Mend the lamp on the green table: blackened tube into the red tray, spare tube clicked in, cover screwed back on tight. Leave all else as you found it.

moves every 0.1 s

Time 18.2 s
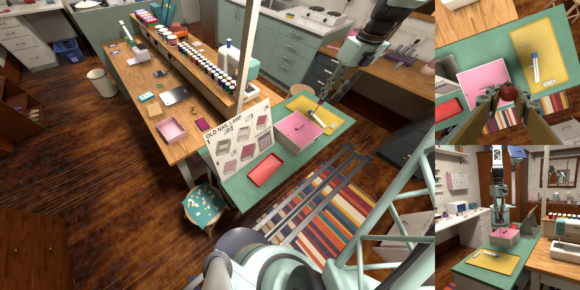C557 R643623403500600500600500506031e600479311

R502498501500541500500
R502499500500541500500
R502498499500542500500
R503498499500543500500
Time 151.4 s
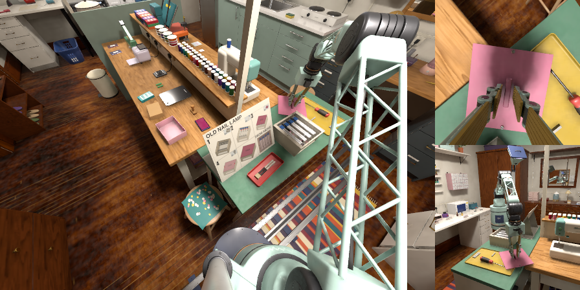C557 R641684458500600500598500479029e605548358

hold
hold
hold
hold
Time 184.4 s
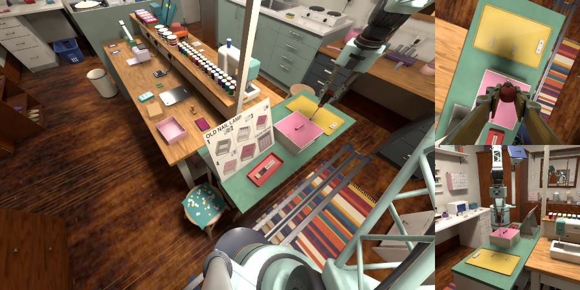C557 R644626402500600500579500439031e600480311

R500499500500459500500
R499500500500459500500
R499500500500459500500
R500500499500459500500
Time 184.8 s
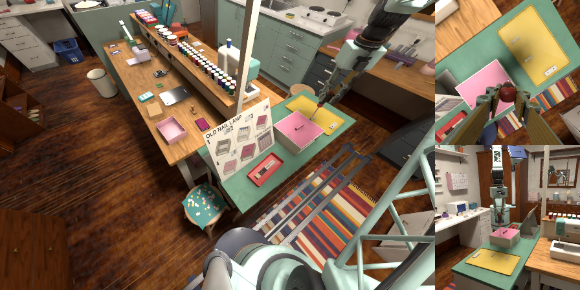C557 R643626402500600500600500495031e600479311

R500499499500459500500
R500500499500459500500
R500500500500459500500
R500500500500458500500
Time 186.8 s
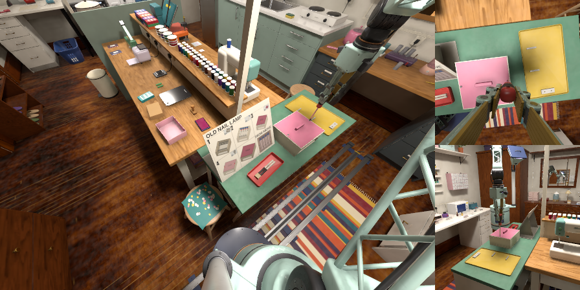C557 R643627402500600500596499527031e601480311

R500503500499543501500
R500503500500543501500
R500503500500543500500
R500503500500544500500
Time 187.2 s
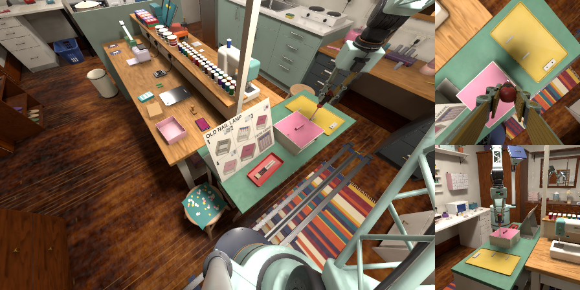C557 R644627402501600500594499466031e601480311

R500503500500544501500
R500503499500543501500
R500503500500543501500
R500503500500543501500
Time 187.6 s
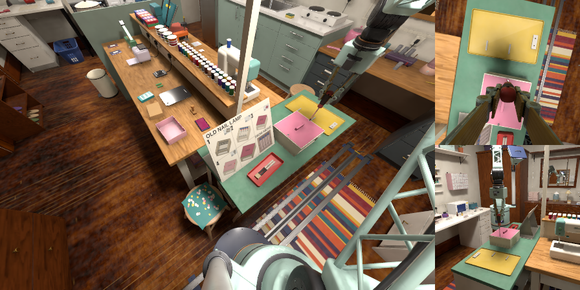C557 R644627402501600500556499417031e601480312

R500503500500543501500
R500503500500543501500
R500503500500543501500
R500503499501543501500
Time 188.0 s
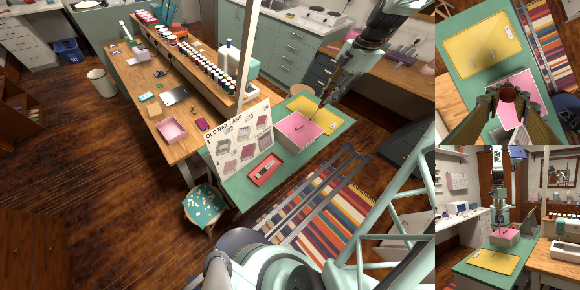C557 R644627402501600500498500400031e601480312

R500503499501543501500
R500503500500544501500
R500503500500544501500
R500503499500543501500
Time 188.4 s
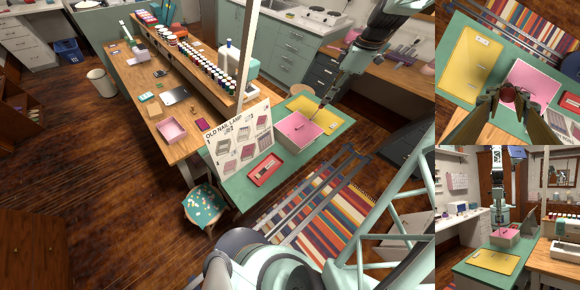C557 R644627402501600500440500420031e601480312

R500503499501543500500
R500503499500543501500
R500503500500543501500
R500503499500544501500
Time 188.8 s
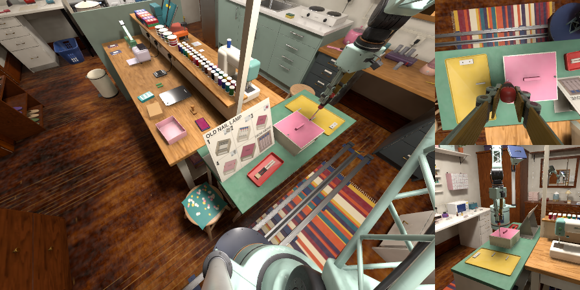C557 R644627402500600500405500470031e601480312

R499503499500544500500
R499503499500543500500
R499503500500532500500
R500503500500516501500
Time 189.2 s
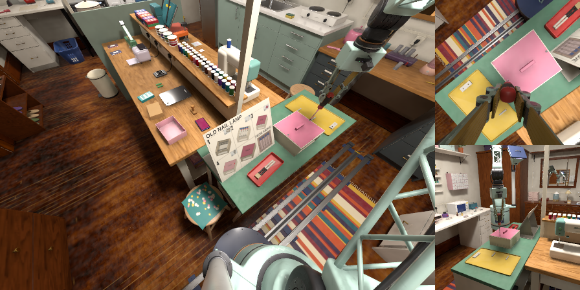C557 R644627401501600500402501521031e601480311

hold
hold
R499502500500499500500
R499499500500494500500
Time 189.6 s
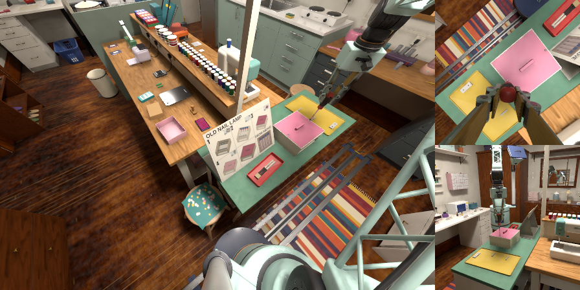C557 R644627401501600500402501520031e601480311

R500496500500486500500
R501496500500474501500
R501498500500464501500
R500500501500459501500
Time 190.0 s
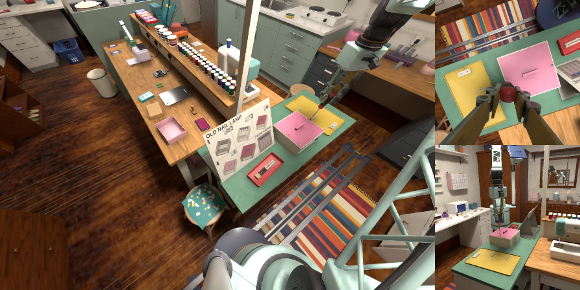C557 R644626401500600500402500479031e601480311

R500499501500459500500
R500499501500459500500
R500500501500459500500
R500500501500459500500
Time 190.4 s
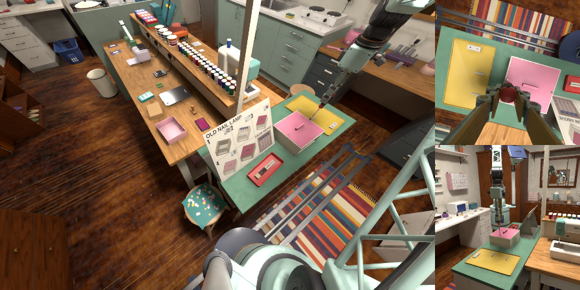C557 R644626402500600500432500427031e601480311

R500500500500459500500
R499500500500459500500
R499500500500459500500
R500500501500459500500
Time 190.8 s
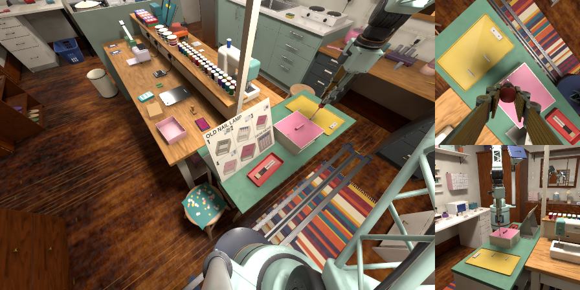C557 R644626402500600500486500401031e601480311

R500499500500459500500
R500500500500459500500
R499500500500459500500
R499500500500459500500
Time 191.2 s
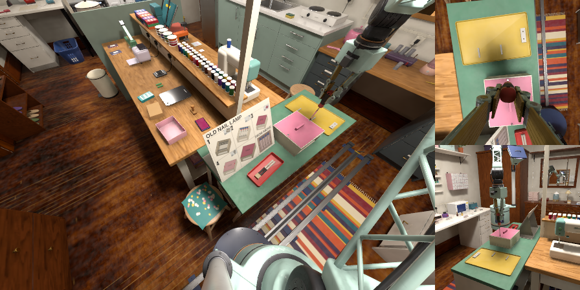C557 R644626402500600500544500410031e601480311

R499500500500459500500
R500499500500459500500
R500499500500459500500
R500499500500458500500
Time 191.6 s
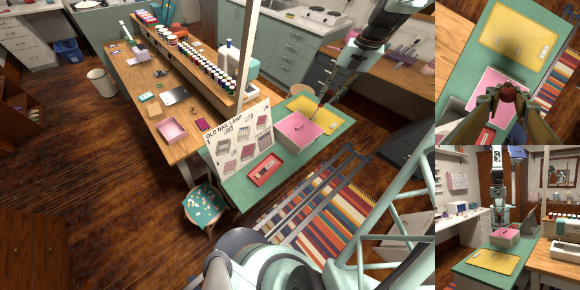C557 R643626402500600500587500452031e600480311

R499500500500459500500
R499500500500459500500
R500500499500459500500
R500500499500459500500
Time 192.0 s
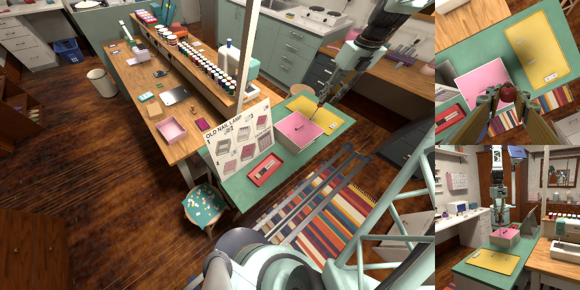C557 R643626402500600500599500510031e600480311

R500500499500459500500
R500500500500459500500
R500499500500459500500
R500500499500459500500
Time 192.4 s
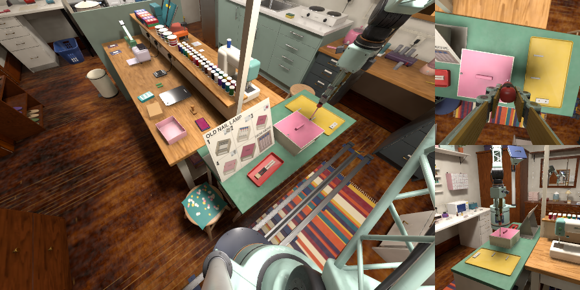C557 R643626401500600500576500565031e600479311

R500500499500459500500
R500500499500459500500
R500499500500459500500
R500500500500460500500
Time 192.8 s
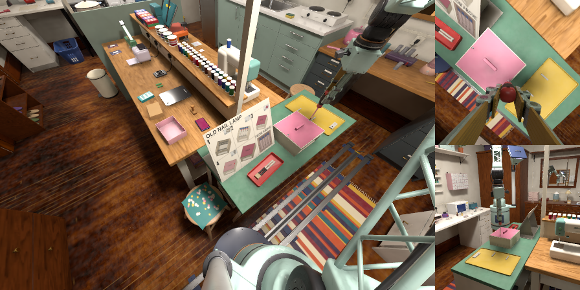C557 R643626401500600500526500597031e600479311

R500502500500472500500
R500506500
R500505500500512500500
R500503499500531500500
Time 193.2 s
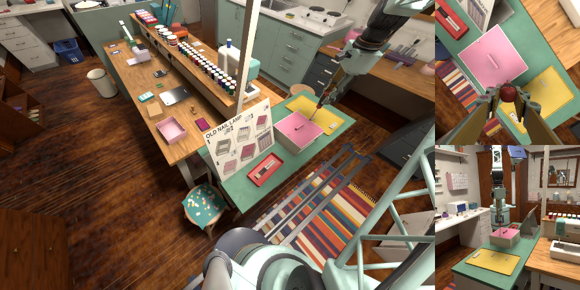C557 R643627401500600500522499598031e601480311

R500503500499541500500
R500503500499543500500
R500502500499543501500
R499503499500543501500
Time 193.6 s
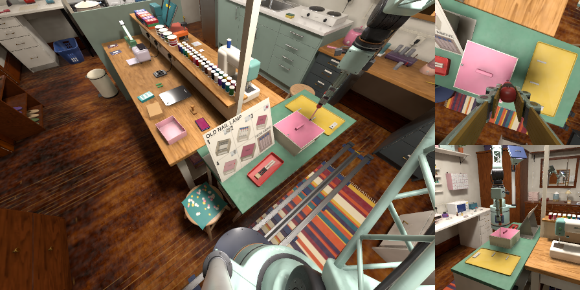C557 R643627402500600500574500567031e601480311

R499503499500543500500
R499503500499543500500
R500503501499543501500
R500503500500544502500
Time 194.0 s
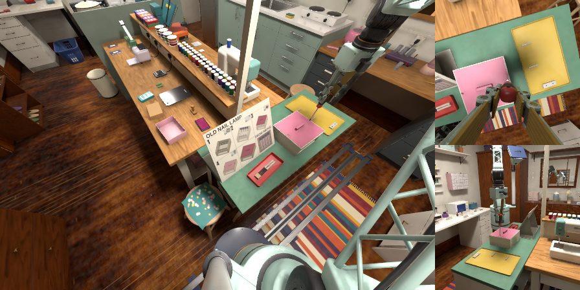C557 R643627402501600500599499512031e600480311

R500503500500544501500
R500503500500543501500
R500503501500543501500
R500503500501543501500
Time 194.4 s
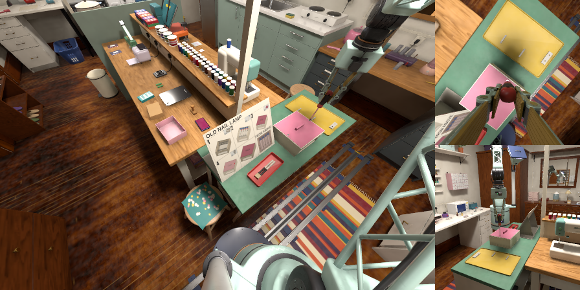C557 R644627402501600500587499451031e600480312

R500503500501543501500
R500503500500543501500
R500503500500543501500
R500503500501543501500
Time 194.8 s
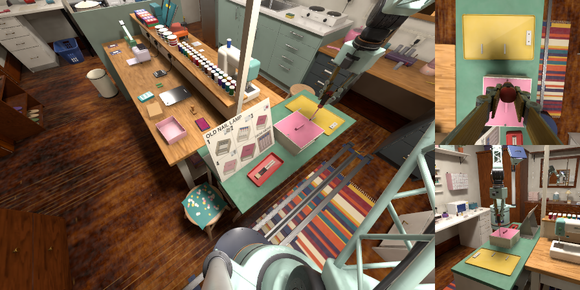C557 R644627402501600499543499410031e601480312

R500503500501543501500
R501503500501543501500
R501503500500543501500
R500503500501544500500
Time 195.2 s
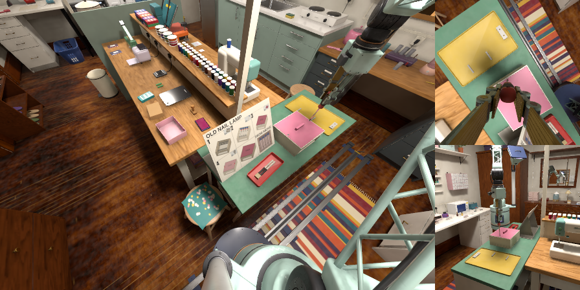C557 R644627402500600499483499402031e601480312

R500503500501544500500
R500503500500543500500
R501503500500543501500
R500503500501543500500
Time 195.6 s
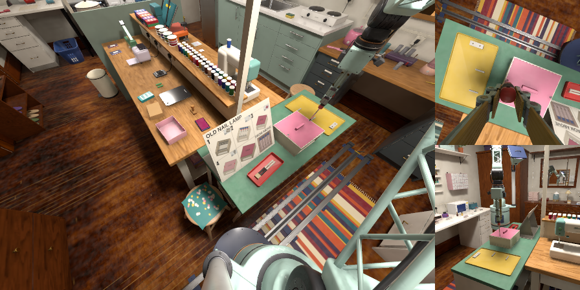C557 R644627402500600499428499430031e601480312

R500503499501543500500
R500503500500543500500
R500503500500543500500
R500503499500543500500
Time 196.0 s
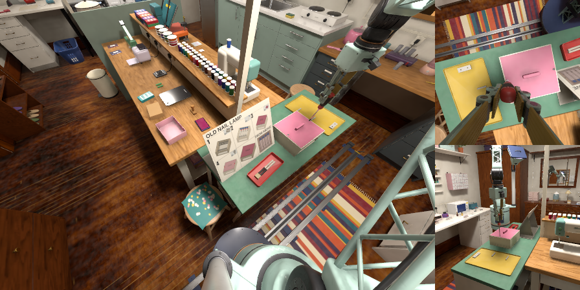C557 R644628401500600500401500485031e601480312

R499503499500543500500
R500503500500533500500
R500503500500516500500
R500503500500504500500
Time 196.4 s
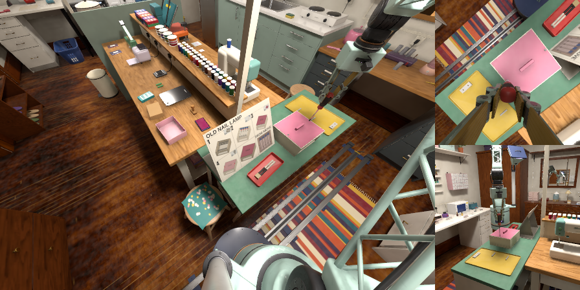C557 R644628401500600500402500521031e601480311

hold
hold
R500500499500496500500
R500497500500490500500
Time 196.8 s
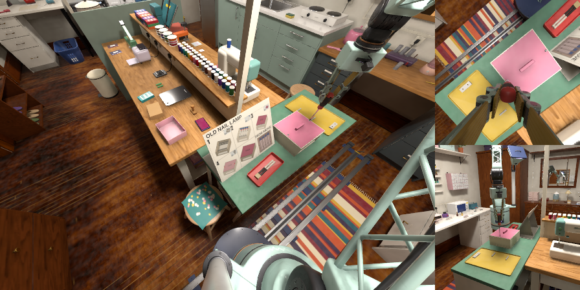C557 R644627401500600500402500517031e601480311

R500496500500479500500
R500497501500468500500
R500499501500460500500
R500499501500459500500
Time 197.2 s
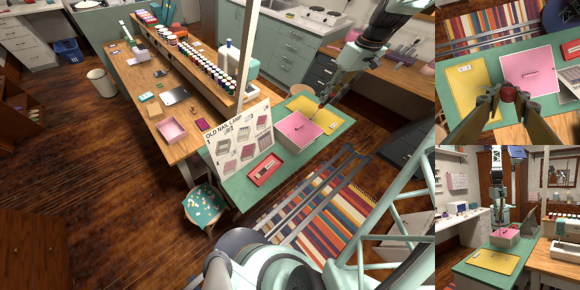C557 R644627401500600500405500470031e601480311

R500499500500459500500
R500500500500459500500
R500500501500459500500
R500500501500459500500
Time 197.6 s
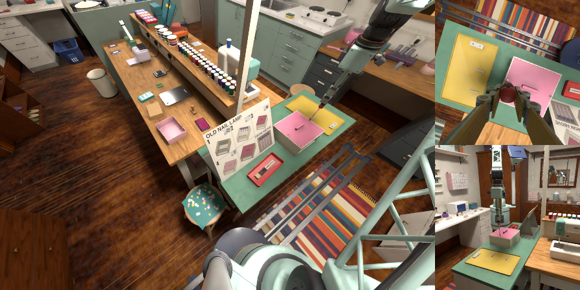C557 R644626402500600500439500421031e601480311

R500500501500459500500
R500500500500459500500
R500500500500459500500
R499499500500459500500
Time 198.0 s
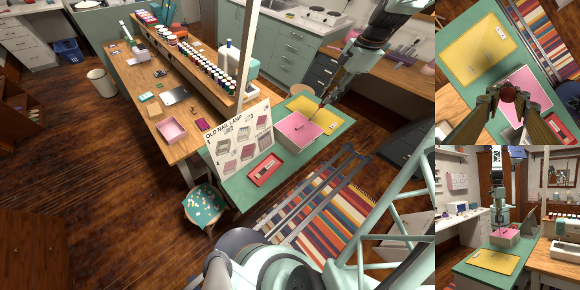C557 R644627402500600500495500400031e601480311

R499500501500459500500
R499500500500459500500
R500500500500459500500
R500499500500459500500
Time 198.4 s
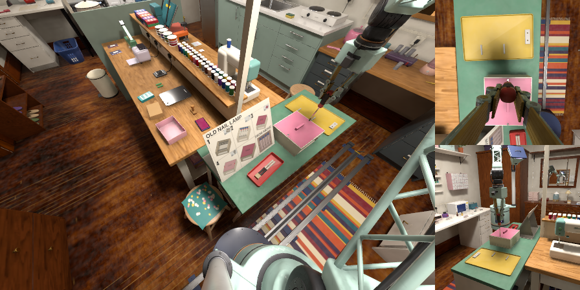C557 R644626402500600500553500415031e601480311

R500499500500459500500
R499500500500459500500
R499500500500459500500
R500500500500459500500
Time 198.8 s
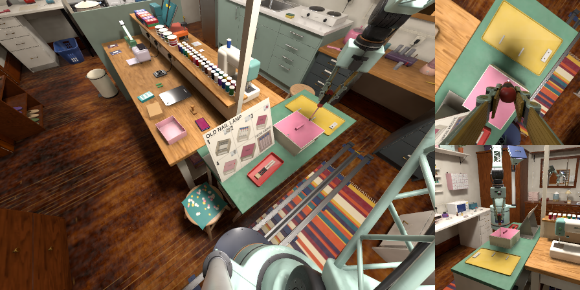C557 R643626402500600500592500460031e601480311

R500500499500459500500
R500500499500459500500
R499499500500459500500
R499499500500459500500
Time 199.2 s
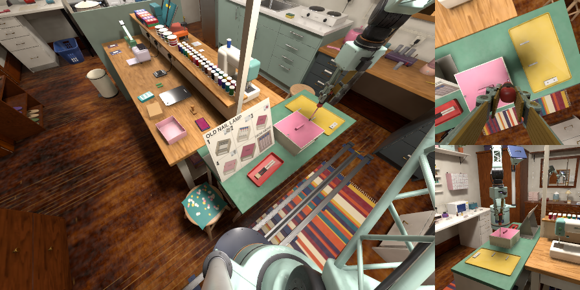C557 R643626402500600500598500519031e601480311

R500500499500459500500
R500500499500459500500
R500500499500459500500
R500500500500459500500
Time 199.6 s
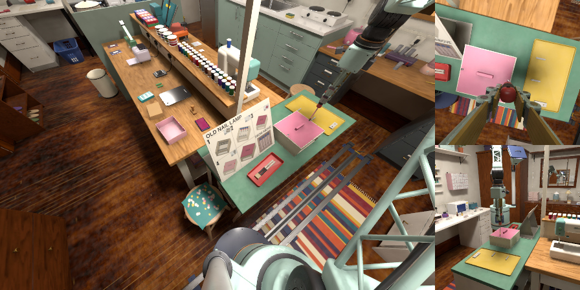C557 R643627401500600500570500572031e600480311

R501500500500459500500
R501499500500459500500
R500499499500459500500
R500501499500466500500
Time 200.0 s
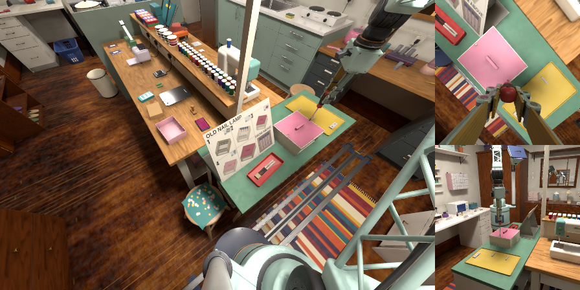C557 R643626401500600500517500598031e601480311

R500505500500482500500
R500506500500503500500
R499504500500524500500
R499503499500538500500
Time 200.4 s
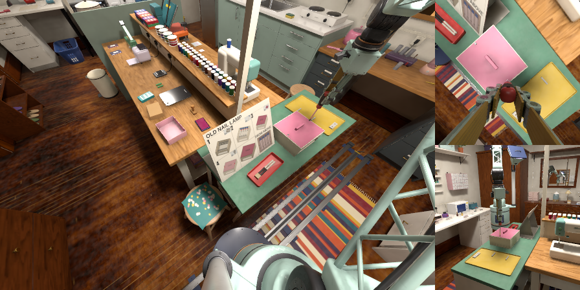C557 R643628401501600500530500595031e600480311

R500503500500543501500
R500503500500543501500
R500503500500543501500
R499503500500543500500
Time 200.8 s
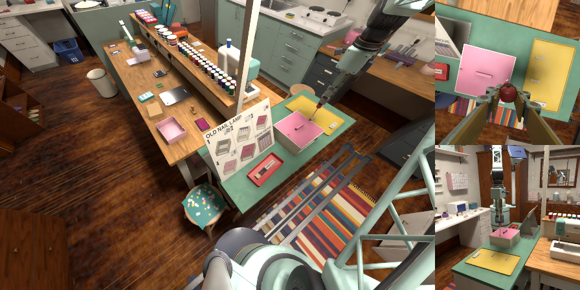C557 R643628402501600500580499560031e601480311

R499503500500543500500
R500503500500543501500
R500503500500544501500
R500503500500544501500
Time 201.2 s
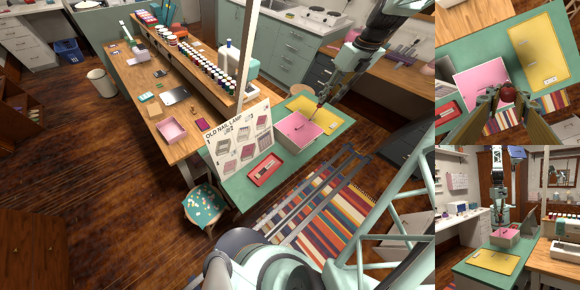C557 R643628402501600500600499502031e600480312

R500503500500543501500
R500503500500543501500
R500503500500543501500
R500503500500543501500
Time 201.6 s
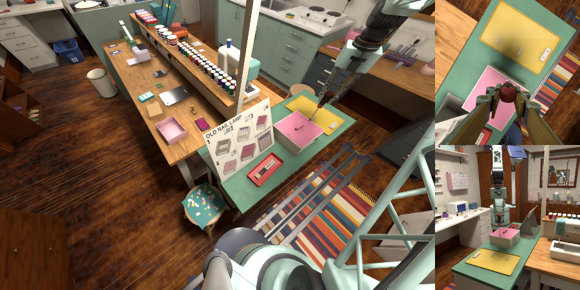C557 R644628402501600499583499444031e601480312

R500503500500543501500
R500503500501543501500
R500503500501544501500
R500503500501544501500
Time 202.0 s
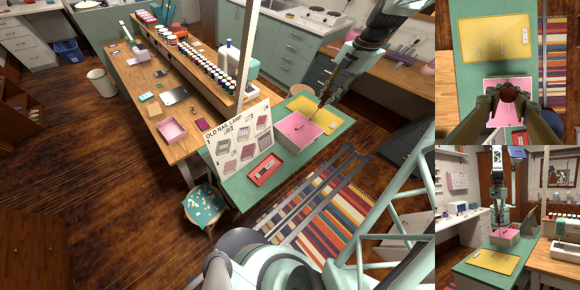C557 R644628402501600500534499406031e601480312

R500503500501543501500
R500503500501543501500
R500503500501543501500
R501503500501543500500
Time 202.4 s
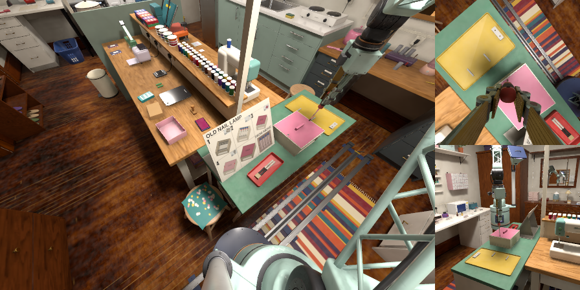C557 R644628402500600500474500404031e601480312

R501503500500544500500
R500503500500544500500
R500503499501543500500
R500503499501543500500
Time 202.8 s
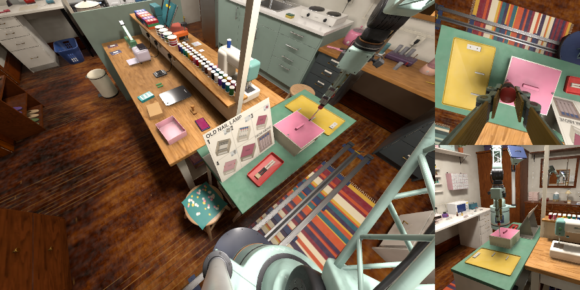C557 R644628402500600500422500437031e601480312

R500503499500543500500
R500503500500543500500
R500503499500543500500
R500503499500543500500
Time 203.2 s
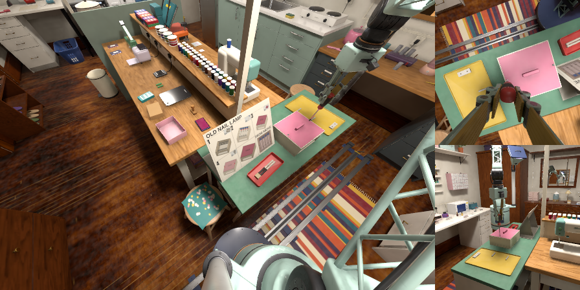C557 R644628401500600500400500494031e601480311

R500503500500539500500
R500503499500523500500
R500503500500508500500
hold
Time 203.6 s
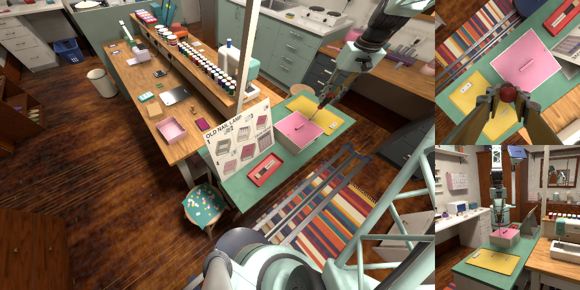C557 R644628401500600500402500522031e601480311

hold
R500499500500494500500
R500496500500485500500
R500496500500474500500
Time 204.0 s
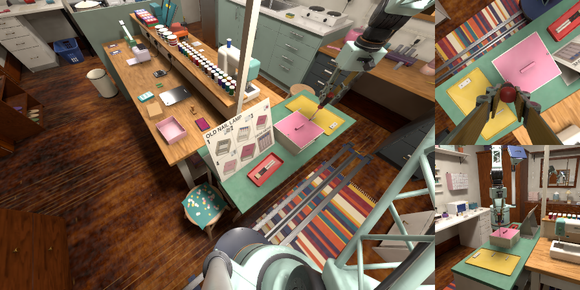C557 R644627401500600500400500507031e601480311

R500498500500464500500
R500500500500459500500
R500499501500459500500
R500499501500459500500
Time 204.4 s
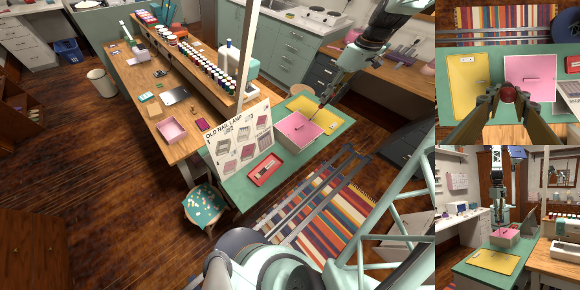C557 R644627402500600500413500451031e601480311

R500500501500459500500
R500500500500459500500
R500500500500459500500
R500499501500459500500
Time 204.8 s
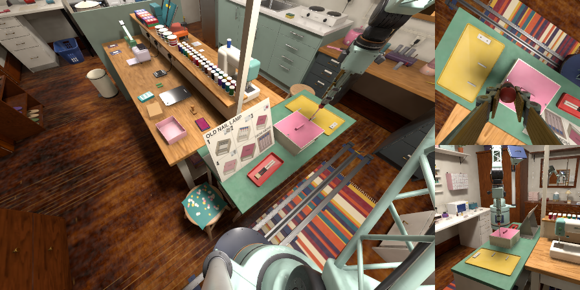C557 R644627402500600500457500410031e601480311

R500500501500459500500
R500500500500459500500
R499500500500459500500
R499500500500459500500
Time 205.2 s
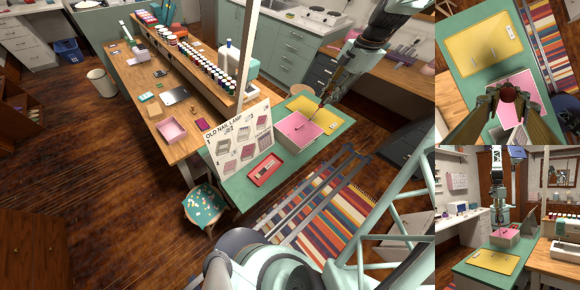C557 R644627402500600500516500401031e601480311

R499499500500459500500
R500500500500459500500
R500500500500459500500
R500500500500459500500
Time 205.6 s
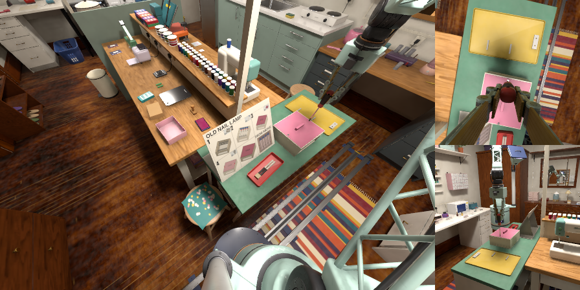C557 R644627402500600500569500428031e601480311

R499499500500459500500
R499499500500459500500
R499500500500459500500
R500500500500459500500
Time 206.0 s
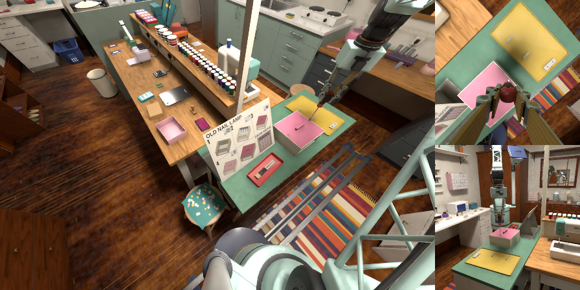C557 R643627402500600500598500480031e601480311

R500500499500459500500
R500500499500459500500
R500500499500459500500
R500499500500459500500
